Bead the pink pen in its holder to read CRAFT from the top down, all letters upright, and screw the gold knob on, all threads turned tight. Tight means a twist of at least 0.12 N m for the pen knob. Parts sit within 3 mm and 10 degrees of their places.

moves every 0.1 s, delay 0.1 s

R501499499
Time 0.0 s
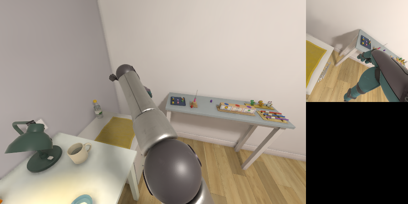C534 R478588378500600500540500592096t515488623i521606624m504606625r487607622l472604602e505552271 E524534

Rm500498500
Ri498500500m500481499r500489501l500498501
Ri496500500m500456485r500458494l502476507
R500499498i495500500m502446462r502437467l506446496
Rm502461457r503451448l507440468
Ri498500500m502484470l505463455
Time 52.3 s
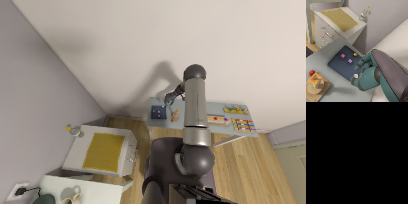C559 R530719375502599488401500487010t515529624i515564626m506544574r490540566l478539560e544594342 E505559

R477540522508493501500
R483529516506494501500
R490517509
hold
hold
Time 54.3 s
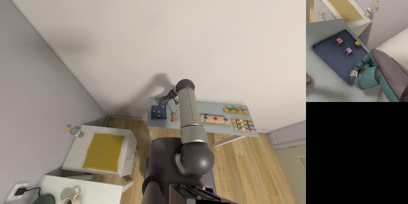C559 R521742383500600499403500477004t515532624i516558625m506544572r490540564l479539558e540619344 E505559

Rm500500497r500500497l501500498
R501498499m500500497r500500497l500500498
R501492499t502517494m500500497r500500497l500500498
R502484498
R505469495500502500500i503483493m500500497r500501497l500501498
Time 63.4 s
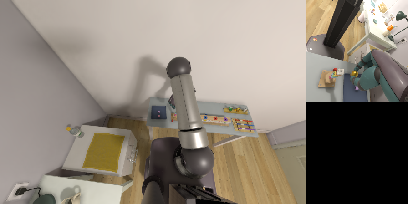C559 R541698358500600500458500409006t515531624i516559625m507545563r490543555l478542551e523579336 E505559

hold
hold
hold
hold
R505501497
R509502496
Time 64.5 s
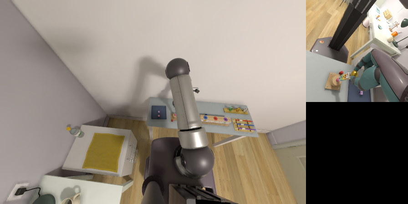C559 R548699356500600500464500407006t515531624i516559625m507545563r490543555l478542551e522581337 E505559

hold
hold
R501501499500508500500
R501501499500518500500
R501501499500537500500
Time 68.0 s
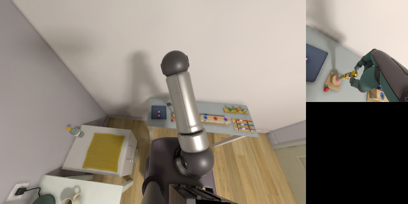C559 R549701357501600499522500597014t516526624i515565626m507545563r490543556l478542551e516567328 E505559

R500499497500428501500m499500506r500499506l501498505
R501499496500426501500m499501504r500499503l501500503e537511510
R502499496499425501500m500500502r500500502l500500503e523515510
R502499495499424501500i499500500m500500502r500500502l500500502e510521512
R503500495499424500500m500500502
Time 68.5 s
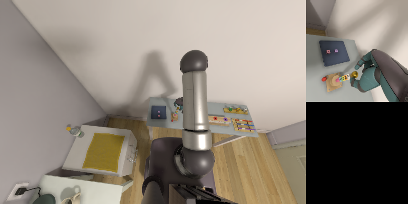C559 R547701357501600501425500566015t515526624i516567626m506545571r490540563l478540557e534569333 E505559

R503500496499424500500r500500502
R503500497499424500500m500500502r500500502l500500501
R503499498499424499500
R502499498499424499500m500499501
R502499499499425499500m500499501l501499501
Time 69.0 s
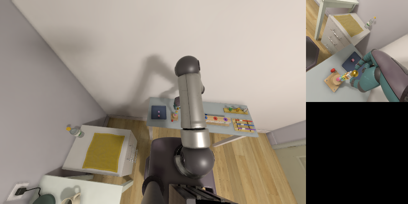C559 R548701356500600501405500468015t515526624i515567626m506544573r490540566l478540559e531578337 E505559

R501499499499434499500
R501499500499446499500t500502501i500496500
R501499500499462500500t500504501i501494500
R501499500499475500500t500504500i501494500
R501499499499488500500t500506500i501494500
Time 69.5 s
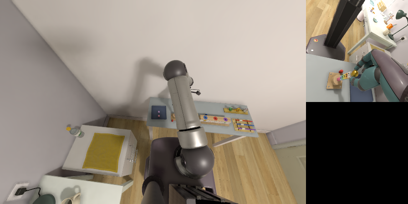C559 R548701356500600500456500410010t515529625i515563626m506543574r490540566l479539560e520584337 E505559

R501500499500499500500t500506500i500494500
R501500499500514500500t501507498i501493498l500500499
R501500499500528500500t501513495i502486494m500500497r500500497l500500498
R501500499500544500500t502520492i504480491l501500497
R501499499500556500500m500500497r500500497
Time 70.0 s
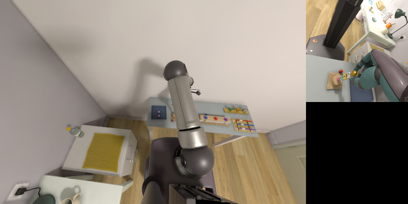C559 R548701356500600500446500416006t515531624i516560625m506544573r490540564l479539558e520584338 E505559

R501499499501565500500t502521493m500500497r500500497l501500497
R501499499501569500500m500500497
R501498499501570500500t504520493m500500497r499500497l500500498
R501498499501571501500m500500497r499500497l500500498
R501499499501571501500
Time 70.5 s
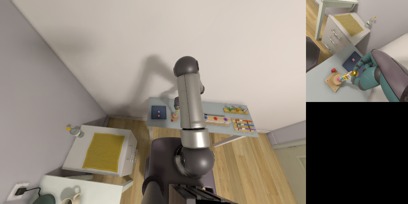C559 R548701356501600500401501489005t514531624i518559625m507544568r490540560l479539555e530579337 E505559

R501499499501571501500m500500497r500501498l500501498
R501499499500570500500
R501499498500570500500
R501499498500570500500t505520493m500501498r500501499l500501499e487483490
R501499497500571500500
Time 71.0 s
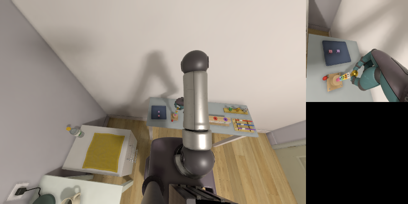C559 R548701357500600500434500576005t514531624i518559625m507544564r490541558l479540552e535569333 E505559

R501499497500571500500e456492491
R501499497500571500500r500501499l500501499
R501499497500570499500
R501499497500569499500e417506478
R499499497501553499500
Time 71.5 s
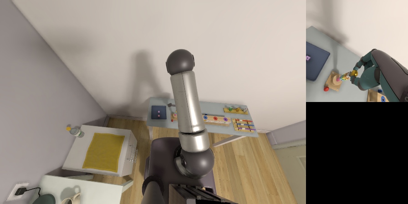C559 R549701357500600499525501597006t516531624i518559625m507545563r490542556l478542551e520566329 E505559

R497499498501532500500
hold
R500499500
hold
hold
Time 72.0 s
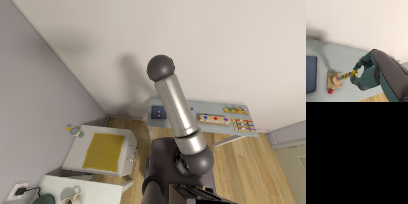C559 R548701356500600500559500581006t516531624i518560625m507545563r490542556l478542551e503568324 E505559

Rt504517495i501483494r499501500
R501499500500496500500t502507498i500493498r500501500
R501499500500486500500t500499500i500501500r500499500
R501499499500473500500t499497500i500502500r500499500
R501499499500457500500t499496500i500504500
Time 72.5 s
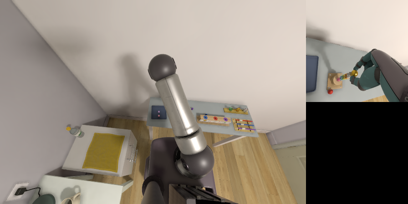C559 R548700357501600500553500585008t517530624i518561626m507545563r490542556l478542551e504567324 E505559

R501499499500444501500e567495517
R500499499500436501500i500504500m500500502r500500501l500499501e573496514
R499499498500433501500i499503500m500499506r500498503
R499499498500431501500i498502500r500499506l501498505
R500499497500430501500t499500500m500500506l501499504
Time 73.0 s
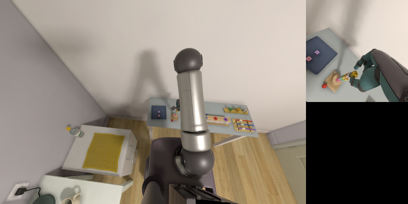C559 R548701357501600500478500598014t516527624i517567626m507544567r490540558l478541552e527565330 E505559

R502499497500428501500m500500506r500500503
R503499496499426501500m500500502r500500502l500500502e515517510
R504500496499425500500m500500502r500500502e501523513
R503500495499424500500r500500502l500500502
R503500496499424499500r500500502
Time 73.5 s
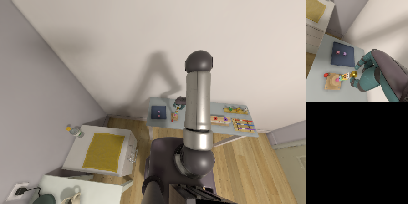C559 R547700357500600501406500535014t515526624i516567626m507544573r490540564l478540557e539569333 E505559

R503499497499424499500m500500501r500500502l500500502
R502499498498425499500
R502499499498425499500
R501499499499431499500
R501499500499442500500l501499501
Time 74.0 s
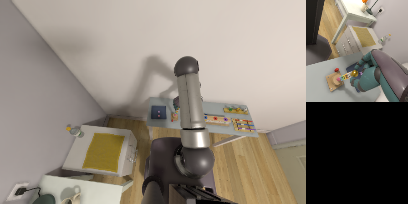C559 R548700356500600501416501446014t515527624i516567626m507543574r490540566l478540559e531579337 E505559

R501499500499456500500t500504500i500494500
R501500500499471500500
R501500499t500504500i500494499
R501500499500496500500t500504500i500494500
R501499499500509500500t500503499i500495499
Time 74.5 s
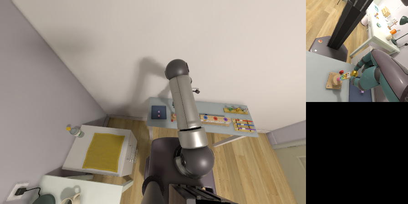C559 R548700356500600500461500408008t515530624i516562626m507544574r490540566l479539560e522582337 E505559

R501499499500524500500t501511497i502488496m500500498r500500498l500501498
R501500499500539500500t502518494i504482492m500500497r500500497l501500497
R501500499501553500500t502520493i503482492m500500497r500500497l501500497
R501499499501563500500t503521493i503481493m500500497r500500497l501500497e533485497
R500499499501568500500m500500497r500500497
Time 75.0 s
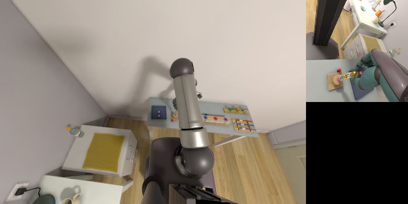C559 R548700356501600500432500426006t514531624i517559625m507544571r490540563l479539557e527581338 E505559

R501499499500570501500t503519494m500500497r500500497l500500498
R501499499500570501500m500500497r500500497l500500498
R501499499500571501500
R501499499501571500500t505520493m500500497r500501497l500501498
R501499499501571500500
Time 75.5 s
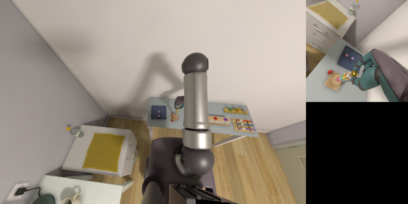C559 R548700357500600500402500521005t513531624i519559626m507544566r490540559l479539553e537573335 E505559

R501499498500570500500
R502499498500570500500t506520493m500501498r499501499l500501499e492483491
R502499497500569500500
R501499497500568500500e461493495
R501499497500567500500r500501499l500501499
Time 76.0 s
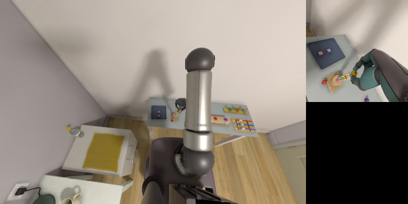C559 R548701357500600500462500592006t515531624i519559626m507545563r490542557l478541552e538565331 E505559

R501499497500567499500
R501499498501567499500
R500499498501561499500t506519494r500501500
R498499498501543500500
hold
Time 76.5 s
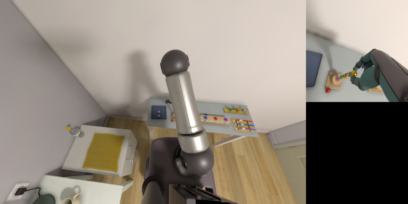C559 R549700356500600499548500588006t516531624i519559626m507545563r490543556l478542551e515565327 E505559

hold
hold
hold
hold
Rt503513496i500486495
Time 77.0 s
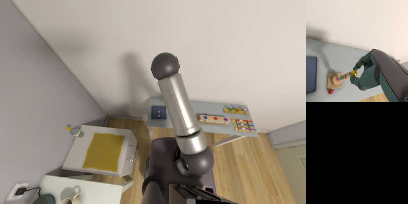C559 R548700356500600500559500581006t517531624i519559626m507545563r490543556l478542551e506566324 E505559

R501499500500496499500t501503499i500497499
R501499500500486500500t500498500i500501500e517498506
R501499499500473500500t500497500i501503500
R501500499500457500500t499495500i500507500m500500501r500500501l500500501
R501500499500445500500t498495500i498507499m500499505r500497503l500498504
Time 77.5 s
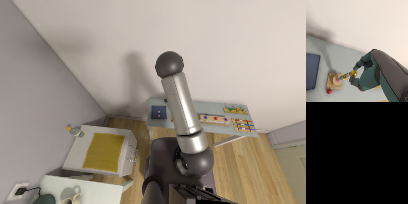C559 R549701357501600500544500590011t517528624i518562626m507545563r490543556l478542551e511566326 E505559

R500499499500437501500t498499500i497504499m500498507r500497504l500499503
R500499498500434502500i498501500m500499507r500500505l501498505
R500499498500434502500m500500506r500500504l500500503
R501499497500434501500i499499500m500500502l500500503e543506503
R501499497500433501500m499500502r500500502l500500502
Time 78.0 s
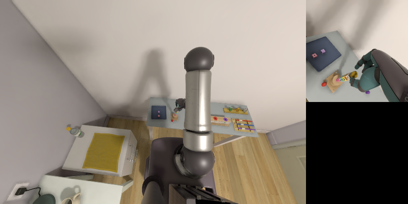C559 R548701357501600500470500596015t515526624i516568626m507543572r490541562l478540556e536564330 E505559

R502499496500430500500m499500502r500500502e509517509
R502500496499427500500r500500502
R503500496499425500500r500500502l501500501
R503500496498425499500
R503500497498425499500
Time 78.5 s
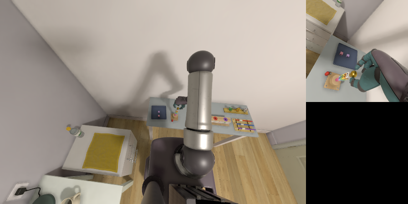C559 R547700357500600501402500521014t515526624i515567625m506543574r490541565l479540559e541570333 E505559

R503499497498425499500l500499501
R502499498499424499500
R502499499499428500500
R501499500499438500500
R501499500499452500500t499505500i500495500
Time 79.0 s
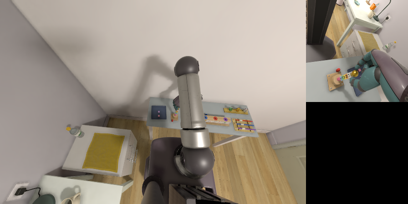C559 R548700356500600501431501428014t515526624i515567625m506543574r490541566l478539560e531579337 E505559

R500500500499467500500
R501500499500481499500t500505500i501495500e483506500
R501500499500493499500t500504500i500495500e487506500
R501499499500505500500t500501500i500498500
R500500499500519500500t501508498i501491497m500500499r500500499l500500498
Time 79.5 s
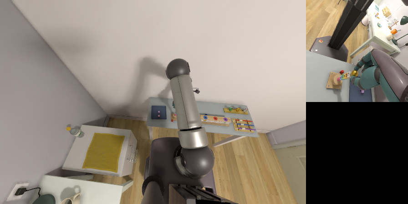C559 R548700356501600500461500408007t515531625i515563626m506543574r490541566l478539560e522582337 E505559

R501500499500534500500t502516495i503484494m500500497r500500497l501500497
R501500498500549500500t502520493i503481493
R501499499501560500500m500500497r500500497l501501497
R501499499501567501500t502520493i503481493m500500497r500500497
R501499500501569501500m500500497l501500498
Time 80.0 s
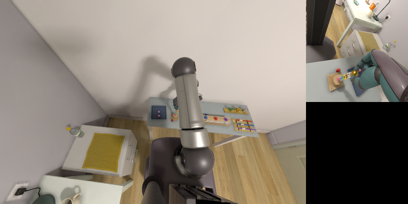C559 R548700356501600500418501442005t515532624i515561625m506543571r490541562l479539556e528580337 E505559

R501499500501570501500m500500497r500500497l500500498
R501499500501571501500
R501499499500571500500m500500497r500501497l500500498
R501499499500571500500
R501499499500570500500m500500497r499501498l500501498e503479489
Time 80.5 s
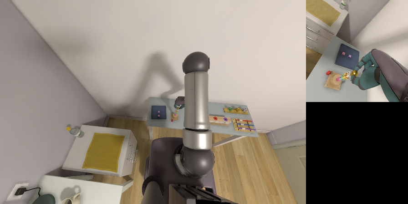C559 R548700357501600500406500535005t515532624i515561625m506544566r490541558l479540553e538572334 E505559

R502499498501570500500
R502499498501569500500m500501498r500501499e481488493
R502499497500568500500
R502499497500568500500m500501499r500501499l500501499
R501499498500567499500e437500491
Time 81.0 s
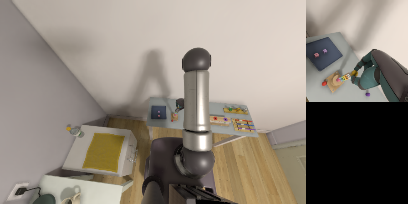C559 R548701357500600500474500597005t515532624i515561625m506545563r490542557l478541551e535565331 E505559

R501499498501567499500
R500499498501565499500
R499499498501549499500
R498499499501529500500
hold
